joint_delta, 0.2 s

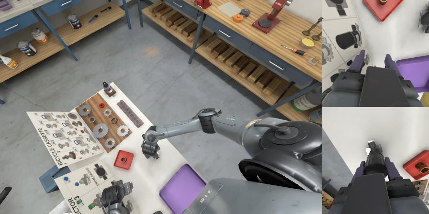R joints 25 18 -71 78 -59 -55 -54, 301 -56 878, 0 0 -100, 7 100 0, 56. L joints -27 8 -14 113 -8 -86 2, 252 179 957, 0 0 -100, -38 -92 0, 60. Torso joints 698. Base. Camera 203 -40 1807, 30 -27 -92, -68 -74 0

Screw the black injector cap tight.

R445492584501512453670488 L502500498499501500501500 B500500500
